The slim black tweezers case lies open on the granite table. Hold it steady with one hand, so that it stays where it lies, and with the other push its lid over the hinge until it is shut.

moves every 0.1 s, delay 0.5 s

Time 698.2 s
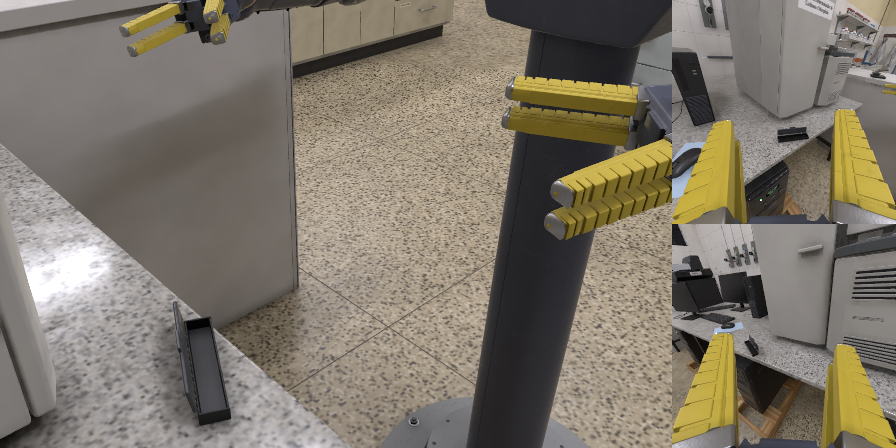C532 R443567486473507404406521528110e513569610 L539557369400507497496482598110e651612405

hold
R501502492501499500500 L495502501499500499500
R504506480504497500495 L486506503499501496485
R506511467506494501500 L476511504498502493500
R508515457508492501492 L471515506498502491477
R509516455509492501500e430459483 L470516506498502491500
R509515458509492501500e445478476 L470516506498503491500
R509515460509493500495e472518467 L472516506498503491485
R509517457509493500500e486544457 L471518506497503491500
R509519453510492501495e483542452 L469520506497503490477
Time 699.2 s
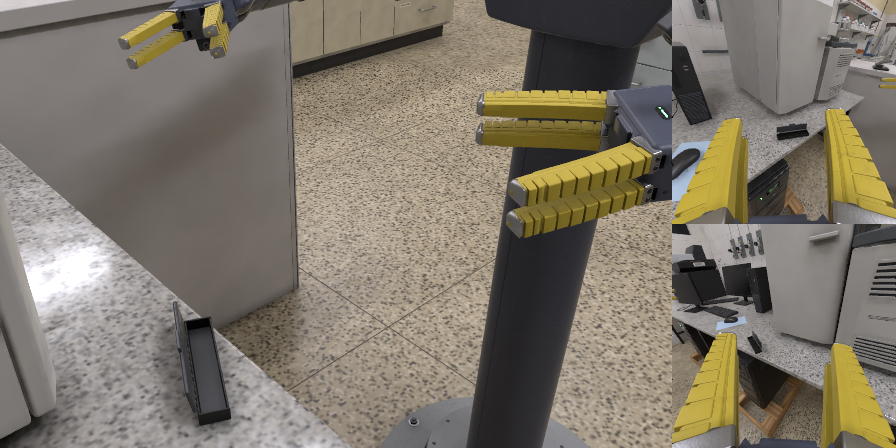C532 R445570476479512403405519523103e503564609 L532560371401513499497485599094e647612402

R510520452510491501500 L468521506497503490500
R510520452510491500494 L469521507497502490476
R510522453510492500500 L470522507497502490500
R510522453510491501495 L469522506498503490476e481485469
R511523454510491501500 L469522506498503490500e492466440
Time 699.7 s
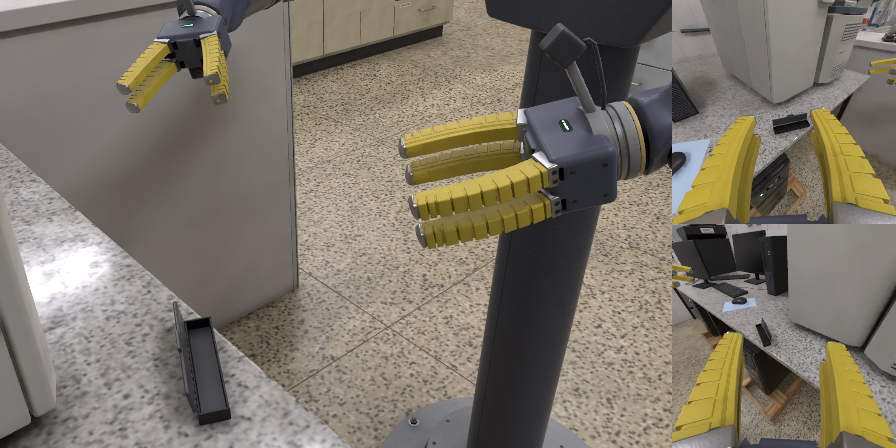C532 R449577456490525404402516514095e481564595 L518568374404527502499489599067e635611393

R511524455510491501494 L470523506497503490477e496448421
R511526456510492501500 L472524505497503490500e489443425
R510528458510492501497 L474525504498503490483e479451446
R510529461509492501500 L475524504498503490500e472468470
R509527466508493500500 L477522505498503491500e470484488
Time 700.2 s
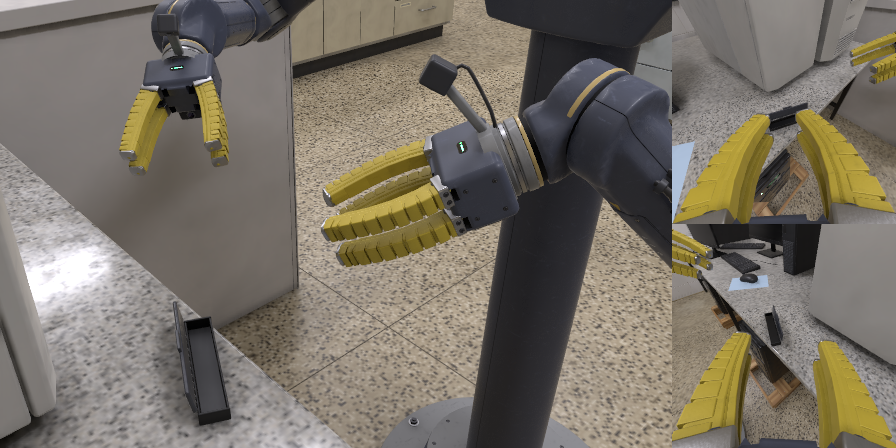C532 R454589429505543410401513500080e470576569 L500580378411545504502494600026e622607384

R507523474507494500500 L481518505499503493500
R505516483505496501500 L487512503499502495500
R503508492 L494506501
R501503498501500500500 L498501501
hold
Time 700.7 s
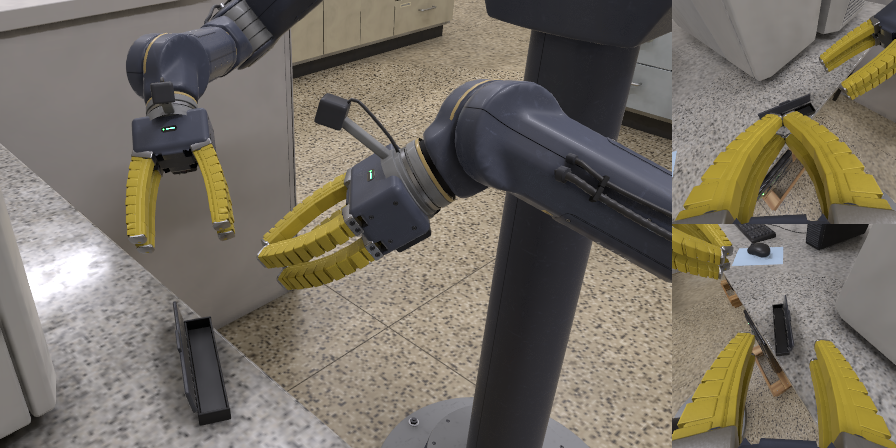C532 R459604408518557420402512487072e462581542 L486592381420560505506499600000e614585355

hold
R501505497 L500500500
R502510494500500500491
R503516491
R502519491500500500483
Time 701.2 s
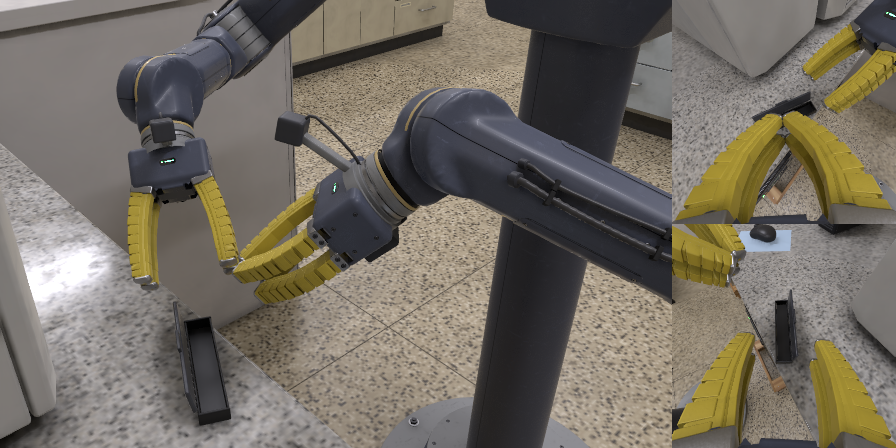C532 R461609401521561424402513484072e461581531 L481597382423564506508500600000e606583354

R502521492
R501521493500500500476
R501517496
R501512497
R500506499500500501500
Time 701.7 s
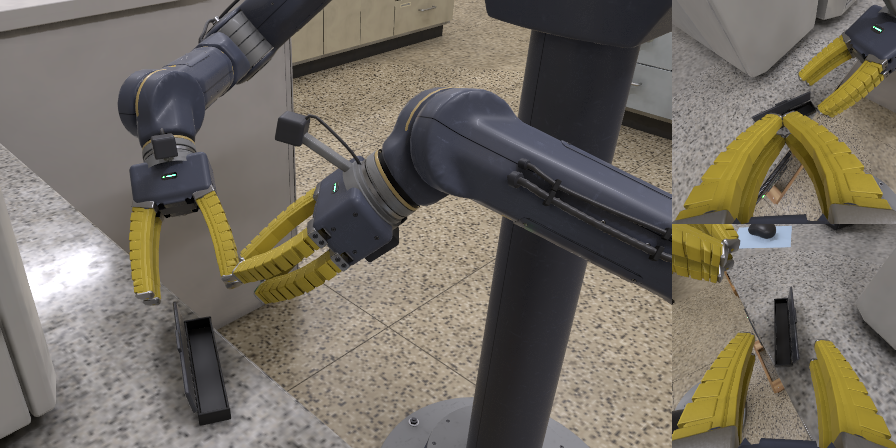C532 R461614399521562424402513483072e462583529 L481597382423564506508500600000e606583354

R500502500
hold
hold
R500501500500500500480 L490503498
R500502500 L479507497
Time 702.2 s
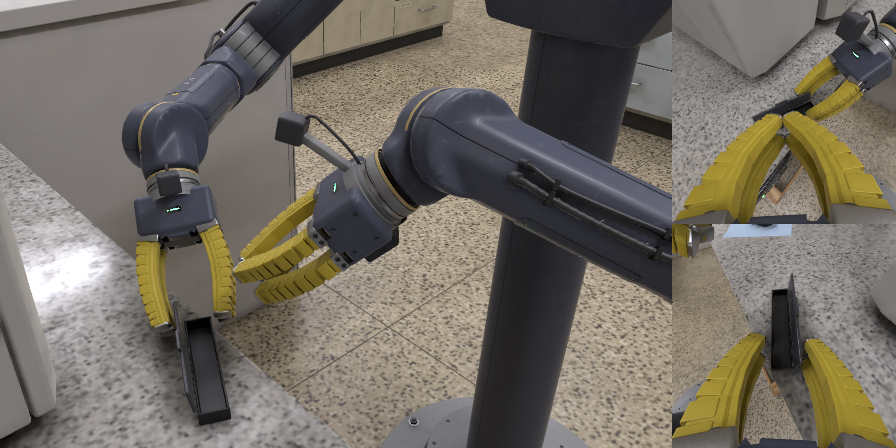C532 R462622396522561424402514483049e465586526 L481597382423564506508500600000e606583354

R501502500 L468510495
R501502501 L464512495
L461514494
L462516494500499500500
L467519495
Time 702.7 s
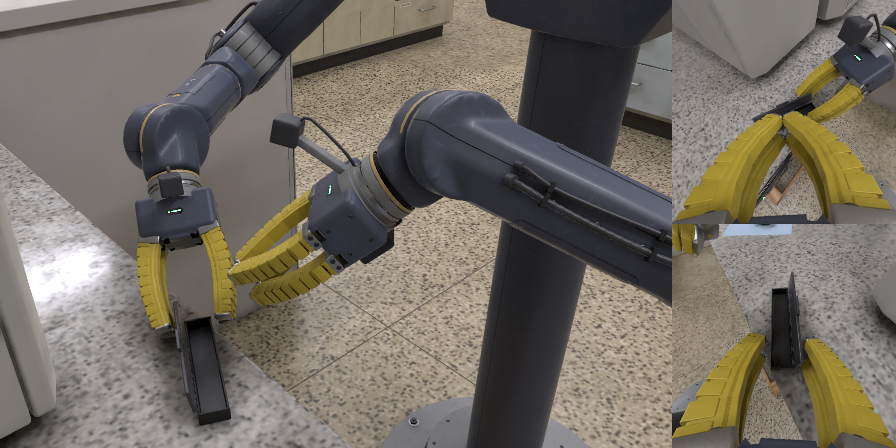C532 R462623396521562424402513483048e465587526 L479597381423564506508500600000e605583355

L474521496
L485521498
L495517499
L504510501
L509504503
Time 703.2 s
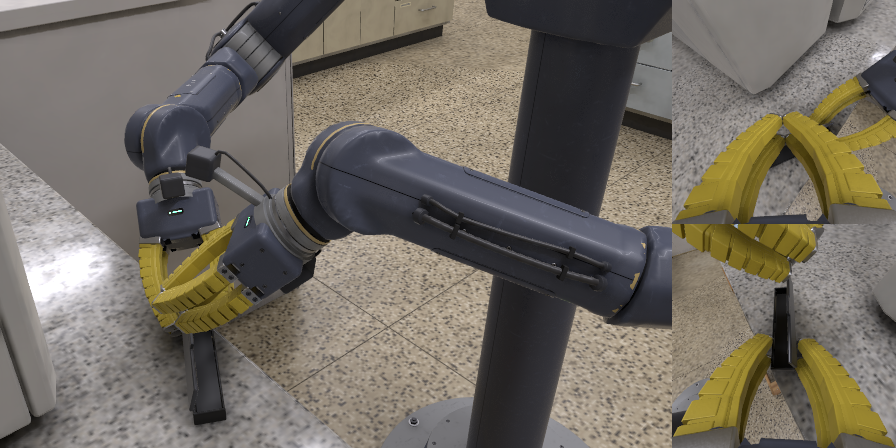C532 R462623396521561424402513483031e466587526 L460605379424564506508500600000e590583360

L512501504
L512502503
L511503503
L511505503
L511506504
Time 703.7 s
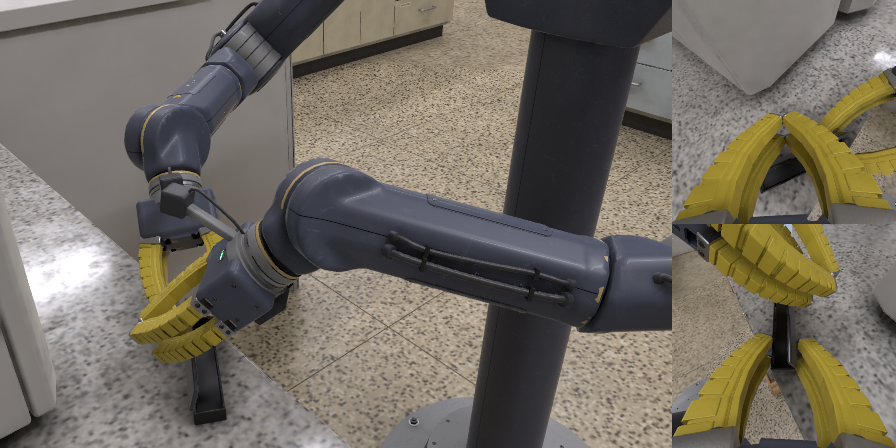C532 R462623396521561424402513483030e466587526 L456613378424564506507500600000e585586365

L510508503
L508508502
L507509501
R500501500 L505508501
L503506501
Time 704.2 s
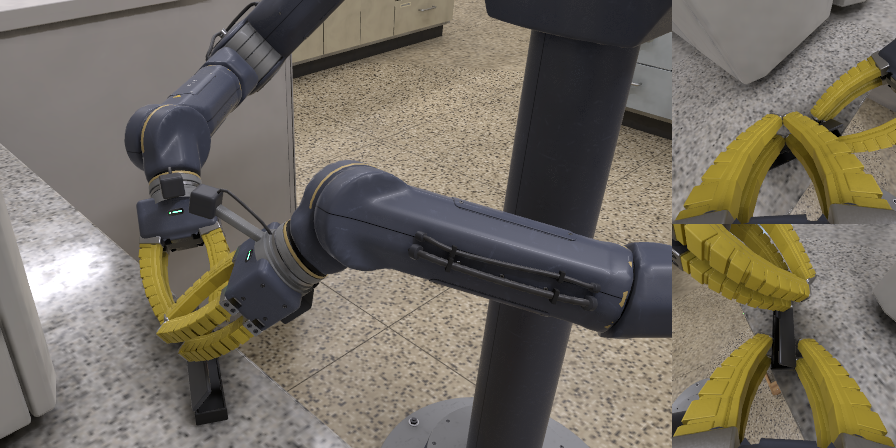C532 R462623396521561424402513483030e466587526 L462614380424564505507500600000e591588365

L501505501
L501504501
L501504501
L501503500
hold
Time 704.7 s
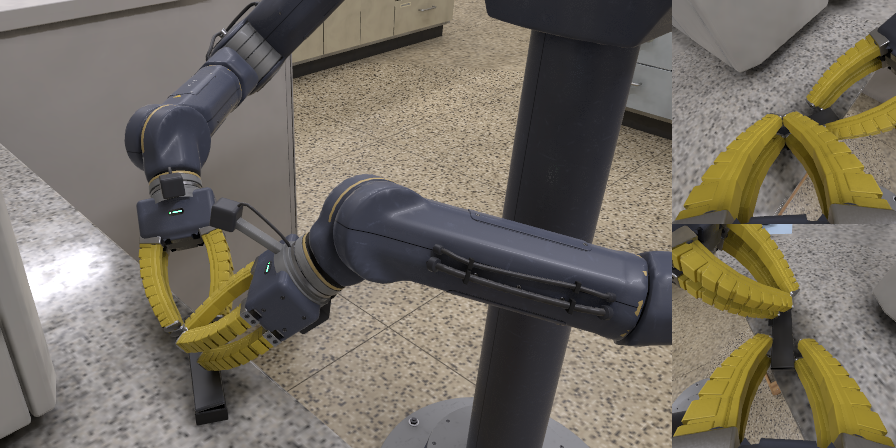C532 R462623396521561424402513483030e466587526 L465618381424564506507500600000e595590365

L500503500
hold
hold
L503497500
R500501500500500500531 L505490501
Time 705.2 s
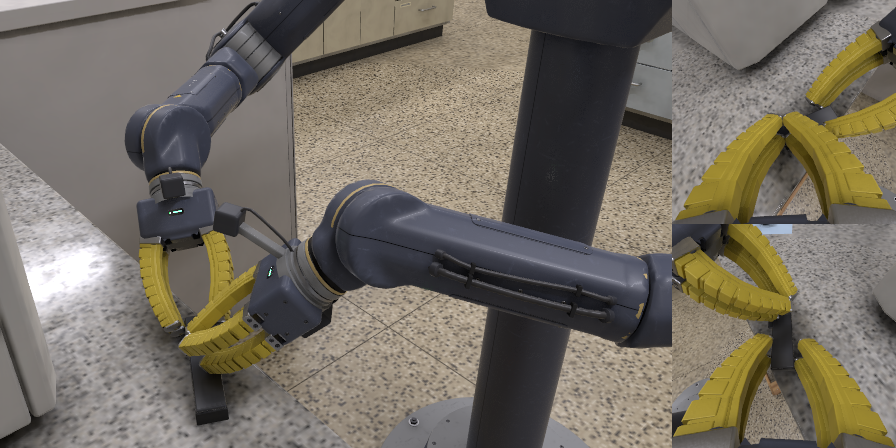C532 R462623396521561424402513483030e466587526 L466619381423564506507500600000e596591366

L508481501
R500501500500500499539 L510477501500500500507
R500500500 L513477501e508489485
R498499501500500500537 L515478502500500500523e509485481
R495493506 L517479502e511482478
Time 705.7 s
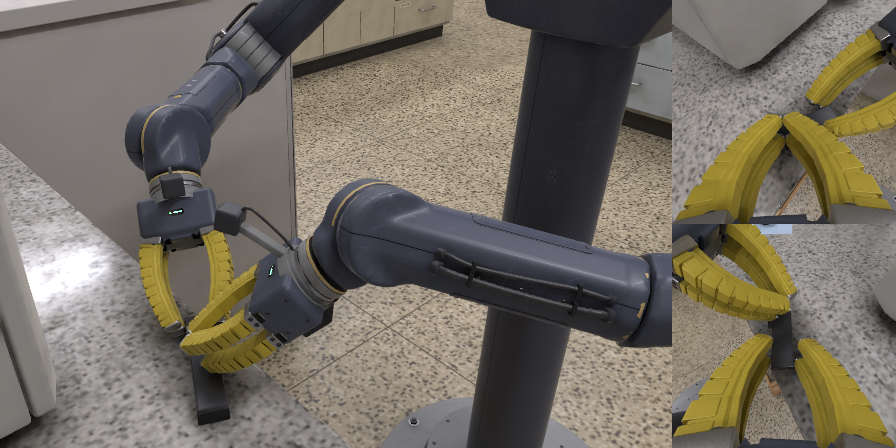C532 R462623396521561424402513483030e466587526 L467619381424564505507500600000e596591366

R495484513500500500517 L518480503500501500535e512480478
R493475521 L519481502e512478477
R493471525500500500507 L520483502501500499528e512477477
R492469526 L520484502e512475477
R493471524500500500507 L519485502500500500527e511474478
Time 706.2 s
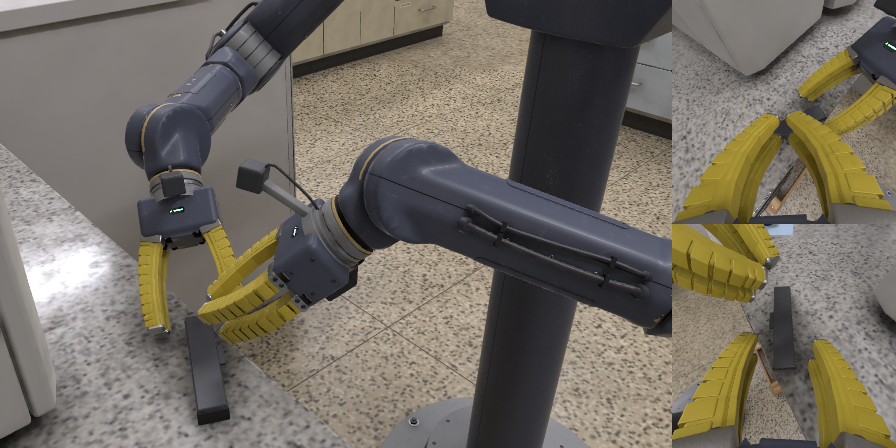C532 R462623397522561424402513483075e465587526 L473607382423564505507500600013e600587360

R494477519 L515488502500501500500e509473479
R496483514 L512492501e506475482
R498492507 L506496500e502484489
Le501493496
R500500500
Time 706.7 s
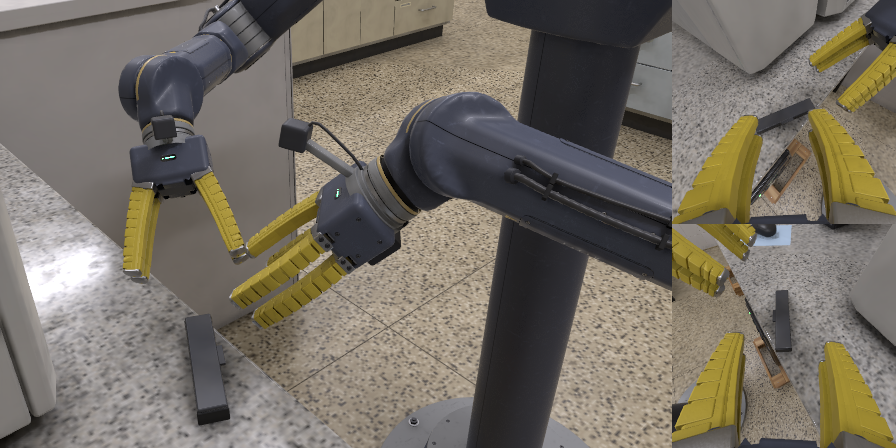C532 R459611407521562424402513483093e461581537 L482599383424564505507500600062e606576348

hold
hold
hold
hold
hold
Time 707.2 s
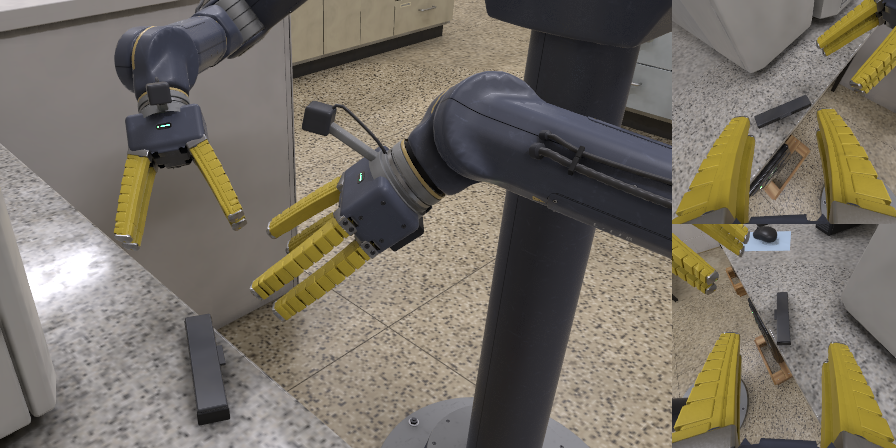C532 R458603413521562424402513483100e459576543 L487595384424564506507500600080e609566341

hold
hold
hold
hold
hold
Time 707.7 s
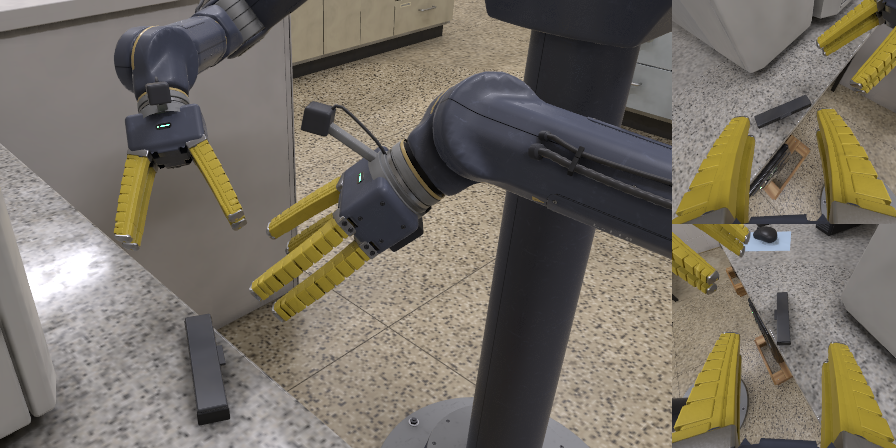C532 R458603413521561424402513483100e459576543 L487595383424564506507500600080e609566341

hold
hold
hold
hold
hold
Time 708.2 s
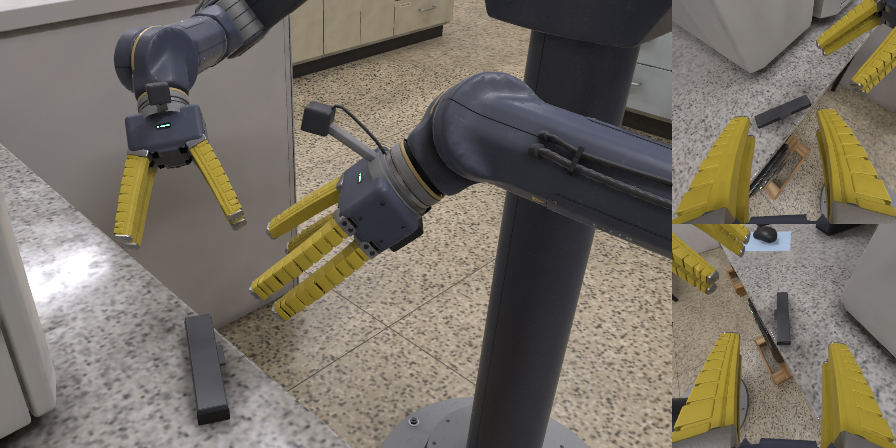C532 R458603413521561424402513483100e459576543 L487595383424564506507500600080e609566341

done
